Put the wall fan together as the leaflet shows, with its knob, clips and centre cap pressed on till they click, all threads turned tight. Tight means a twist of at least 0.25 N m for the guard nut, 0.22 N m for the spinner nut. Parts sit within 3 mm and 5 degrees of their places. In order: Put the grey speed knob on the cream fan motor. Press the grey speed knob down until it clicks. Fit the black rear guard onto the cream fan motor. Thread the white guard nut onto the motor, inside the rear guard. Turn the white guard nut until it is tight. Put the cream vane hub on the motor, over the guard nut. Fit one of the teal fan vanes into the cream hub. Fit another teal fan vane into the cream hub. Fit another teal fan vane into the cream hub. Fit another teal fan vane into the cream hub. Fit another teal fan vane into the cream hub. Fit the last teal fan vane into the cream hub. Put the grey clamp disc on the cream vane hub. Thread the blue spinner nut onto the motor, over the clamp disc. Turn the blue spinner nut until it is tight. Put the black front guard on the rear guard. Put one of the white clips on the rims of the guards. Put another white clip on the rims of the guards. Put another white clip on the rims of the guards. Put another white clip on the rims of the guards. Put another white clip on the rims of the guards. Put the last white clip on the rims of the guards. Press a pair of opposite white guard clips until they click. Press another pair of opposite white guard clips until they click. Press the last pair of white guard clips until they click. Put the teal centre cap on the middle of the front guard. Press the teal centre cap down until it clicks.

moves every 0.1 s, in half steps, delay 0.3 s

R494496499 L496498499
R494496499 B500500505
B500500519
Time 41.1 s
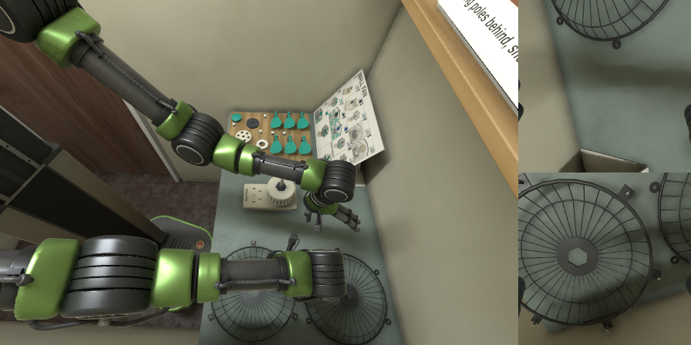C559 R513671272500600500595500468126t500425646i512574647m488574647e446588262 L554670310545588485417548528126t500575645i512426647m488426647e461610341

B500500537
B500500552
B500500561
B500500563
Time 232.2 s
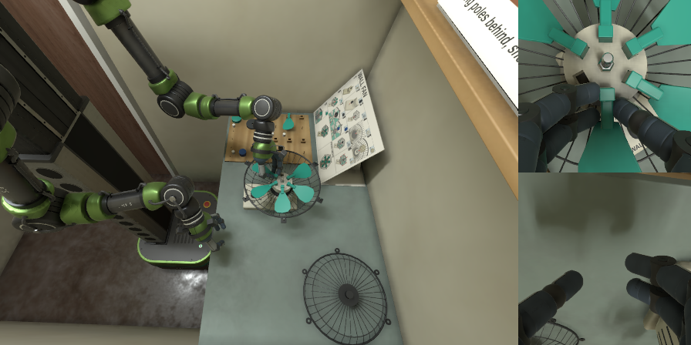C559 R467691305534594505483501598034t500474646i512525646m488525647e359641307 L512676356531592477440501420007t500513645i512489646m488490647e426642412

hold
Lt500496498i500504498m500504498
Lt500500501i500501500m500501500
Lt500501500i500499500m500498500
Lt500502500i500497500m500497500
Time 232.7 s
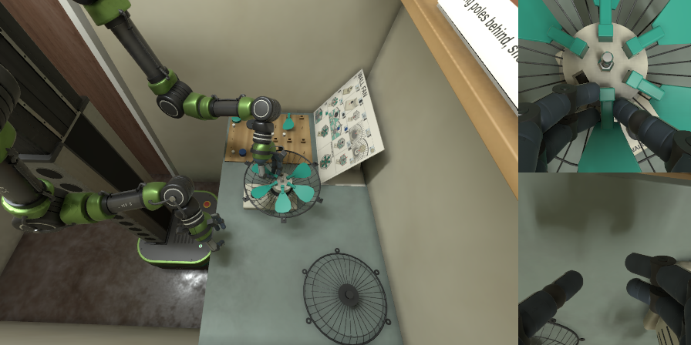C559 R467691305534594505483501598034t500474646i512525646m488525647e359641307 L512677355532592477441501419007t500513645i512489646m488490647e425642412

hold
L499498502
Lm500498500
Li500499500m500497500
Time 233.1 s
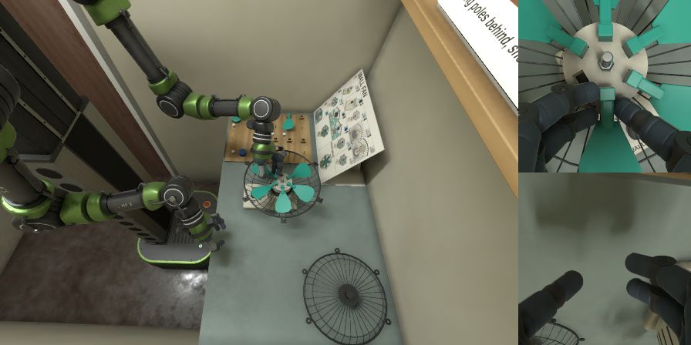C559 R467691305534594505483501598034t500474646i512525646m488525647e359641307 L512677355532592477441501419012t500516645i512487646m488487647e425642412

hold
L497498501
L498482504
L501456507501500498500
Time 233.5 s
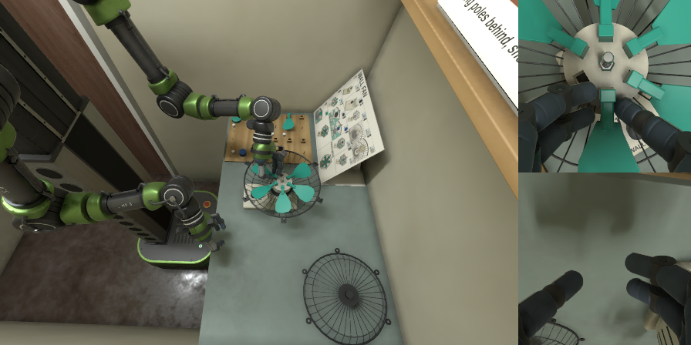C559 R467691305534594505483501598034t500474646i512525646m488525647e359641307 L512677356532592477441501419015t500516645i512485646m488484647e425642412

L511442531501504494500
L528446564504508488500
L543466596506512485500i500499500
L555488616508514484500t500501500
L560506623513514484500
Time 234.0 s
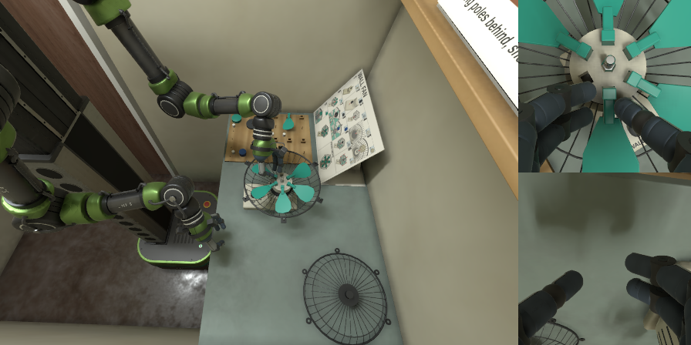C559 R467691305534594505483501598034t500474646i512525646m488525647e359641307 L513671358533592477440502420015t500516645i512485646m488484647e427642413

L566522621518512487500
L569532616521512490500
L570542613522512496500
L570550610524514501500
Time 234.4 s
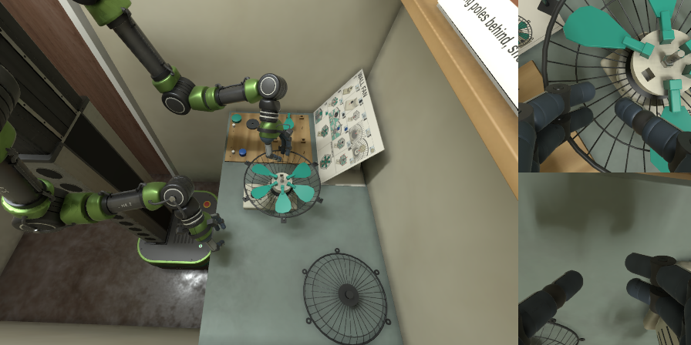C559 R467691305534594505482501598034t500474646i512525646m488525647e359641308 L522669376539589479435511425016t500517645i512484646m488484647e431640417

L566554608525516504500
L558558611527520505500
L547560614526526507500
L535560615526530507500
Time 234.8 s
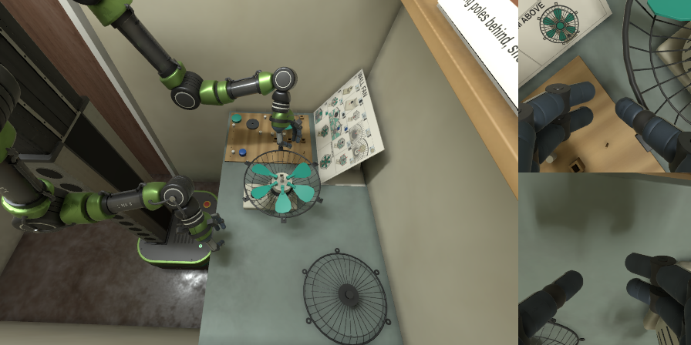C559 R467691305534594505483501598034t500474646i512525646m488525647e359640307 L534676394540591487430521432016t500517645i512484646m488484647e441636420

L524556616526534507500
L511552614524536506500
L502546611524538506500
L493540611523540503500
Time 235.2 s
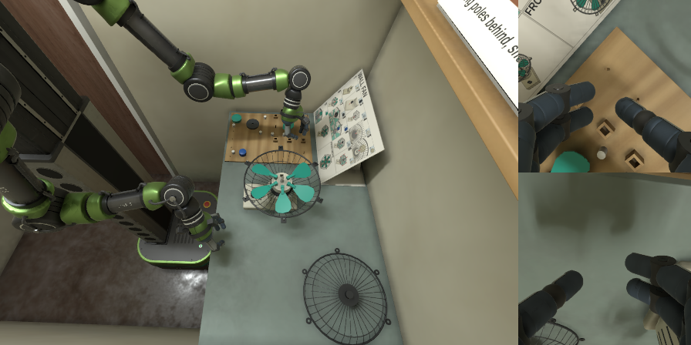C559 R467691305534594505483501598034t500474646i512525646m488525647e359640307 L542686412536593494420527446016t500517645i512484646m488484647e450630424

L484534611524540501500
L477524610525538499500
L468516607526536498500
L467508604525536499500
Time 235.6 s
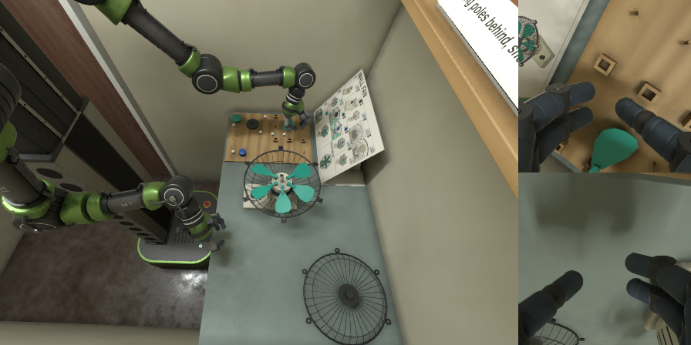C559 R467691305534594505482501598034t500474646i512525646m488525647e359640307 L543694430533595499410530468016t500517645i512484646m488484647e454627429

L470502594522536505500
L477500580518534509500
L487500561511530513500
L493500539506522510500
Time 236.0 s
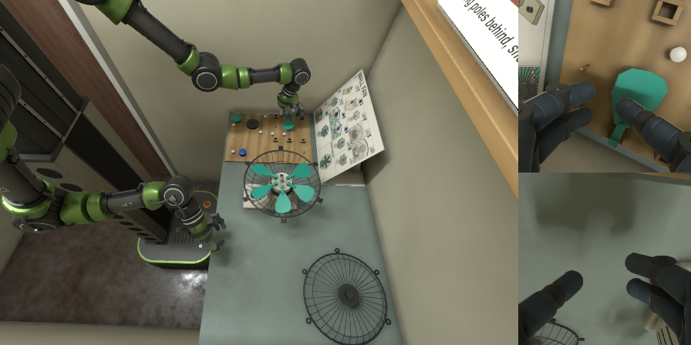C559 R467691306534594505482501598034t500474646i512525646m488525647e359640307 L538697448534594504406534492016t500517645i512484646m488484647e451629433

L496498521504512506500
hold
hold
hold
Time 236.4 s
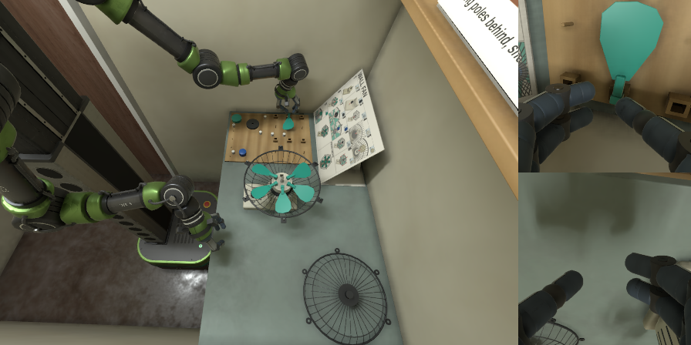C559 R467691306534594505483501598034t500474646i512525646m488525647e359640307 L536697457529596505405528509016t500517645i512484646m488484647e453627435

hold
L498524495502502501500t500504500i500496500m500496500
L497548492503504504500
L496560491
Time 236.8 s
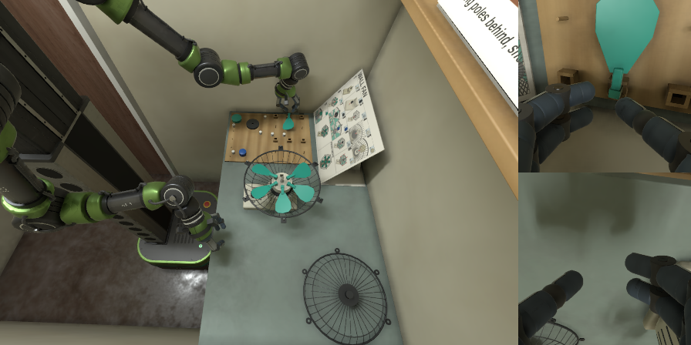C559 R467691305534594505483501598034t500474646i512525646m488525647e359640307 L536697458528596505404528510016t500517645i512484646m488484647e453627435

L496554494
L497536496
hold
hold
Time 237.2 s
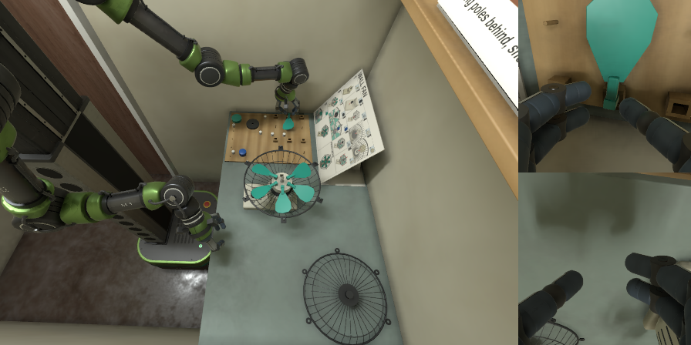C559 R467691306534594505483501598034t500474646i512525646m488525647e359640307 L536704457527596506404526512024t500521645i512480646m488480647e455626435

hold
hold
Lt500496500i500504500m500505500
hold
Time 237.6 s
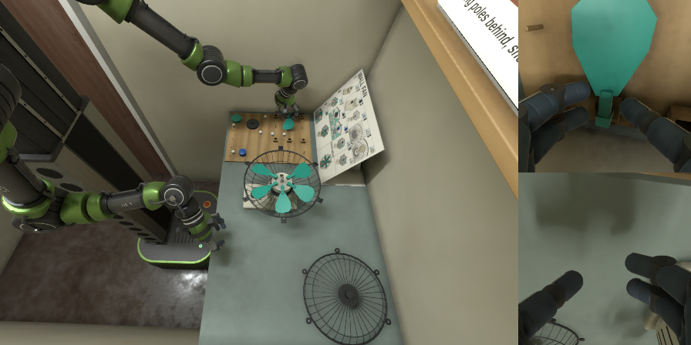C559 R467691306534594505483501598034t500474646i512525646m488525647e359640307 L536707457527596506404526512024t500521645i512480646m488480647e456625435

Lt500496500i500504500m500506500
Lt500496500i500499500m500506500
Lt500496500i500499500m500506500
Lt500496500m500506500
Lt500496500m500501499
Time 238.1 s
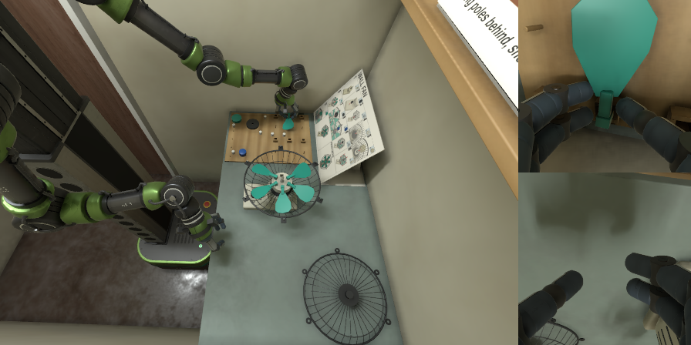C559 R467691305534594505483501598034t500474646i512525646m488525647e359640307 L536707457527596506404526512016t500517645i512483647m488485647e456625435

Lt500499500i500501500m500503499
Lt500497498i500504499m500506498
Lt500493497i500507498m500510497
Lt500490496i500508498m500511496
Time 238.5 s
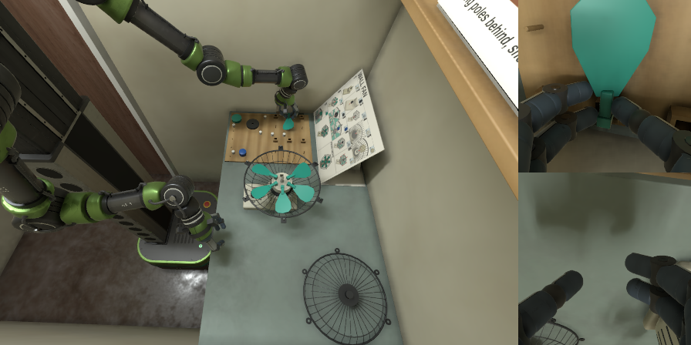C559 R467691306534594505483501598034t500474646i512525646m488525647e359640307 L536707457527596506404526512011t500513645i512482647m488488647e456625435

Lt500491496i500507498
Lt500491496
Lm500511496
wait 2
L496494498501502498500
L495474493501508498500
L496454482500520500500
L494442459500544500500
L492444437500566500500
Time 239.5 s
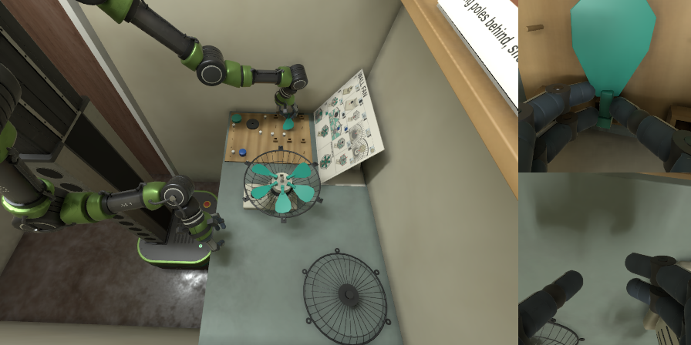C559 R467691306534594505483501598034t500474646i512525646m488525647e359640307 L536707457527596506404526513009t500512645i512484646m488489647e455626435

L488452422500584500500
L487456415500592500500
L487458415500594500500
L486456414500594500500
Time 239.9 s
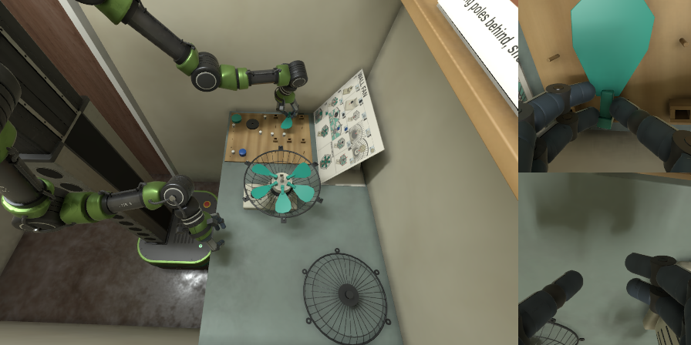C559 R467691306534594505483501598034t500474646i512525646m488525647e359640307 L535698449528596497413527541008t500513645i512484646m488490647e450630431

L484456413499594502500
L482456412501596503500
L482454412499596502500
L483454410499596502500
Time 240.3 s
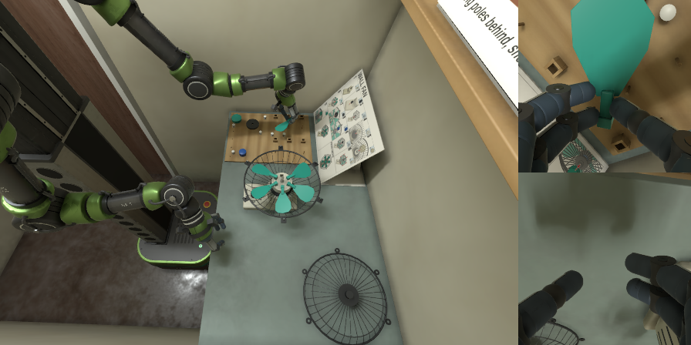C559 R467691305534594505483501598034t500474646i512525646m488525647e359640307 L533691434522596483445527579008t500513645i512484646m488490647e444634425

L483450410500594500500
L484448409500594500500
L482446408500594500500
L485444407500596500500
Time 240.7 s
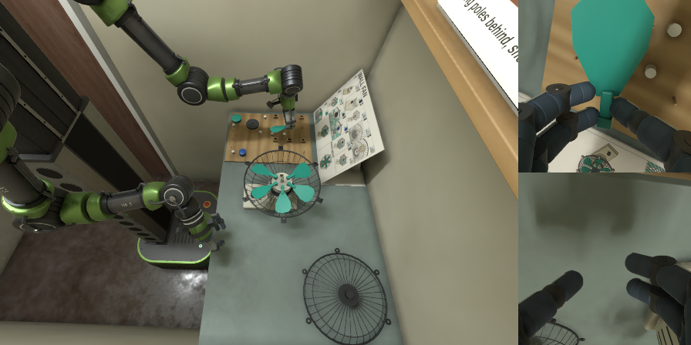C559 R467691305534594505483501598034t500474646i512525646m488525647e359640307 L530684420510596474492526596008t500513645i512484646m488490647e441636421

L486444405500596500500
L487444403502596501500
L485450402502596501500
L481456401500594500500
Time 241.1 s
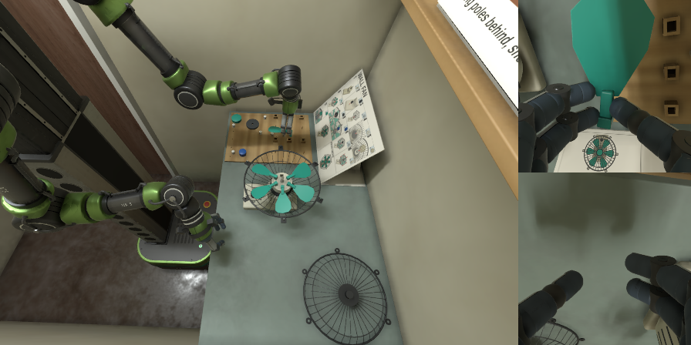C559 R467691305534594505483501598034t500474646i512525646m488525647e359640307 L528675405495596473542526587008t500513645i512484646m488490647e440637416

L479464401500594500500
L477470400500594500500
L474476401500594500500
L473484408500590500500
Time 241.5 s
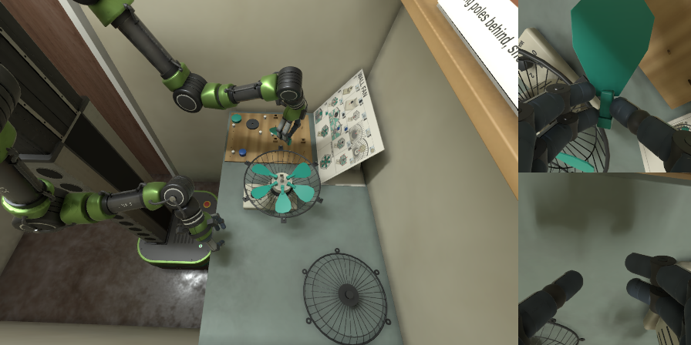C559 R467691305534594505483501598034t500474646i512525646m488525647e359640307 L525668389482596480580526554008t500513645i512484646m488490647e441635411

L478500428500570500500
L485514454500546500500
L491518478499524502500
hold
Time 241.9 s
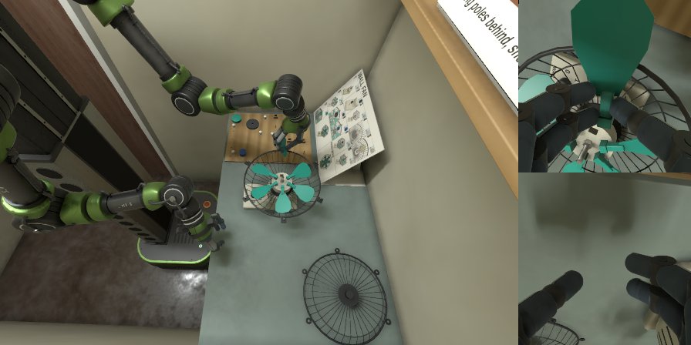C559 R467691305534594505483501598034t500474646i512525646m488525647e359640307 L521666374475596492596526510008t500513645i512484646m488490647e441634406

hold
L497500501498500499500
hold
hold
